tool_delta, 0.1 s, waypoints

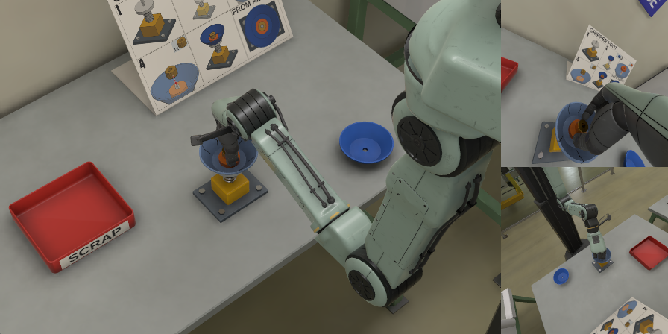R -54 1292 1080, -1 100 0, -22 0 98, 19, tips 20 30 149, 20 83 150, 8 52 89, -13 49 79. Base. Camera 1442, -1 78 62, 100 1 0

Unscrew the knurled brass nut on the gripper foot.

R501500500500499550494t499505500i500496500m500500500r500500500 B500500500
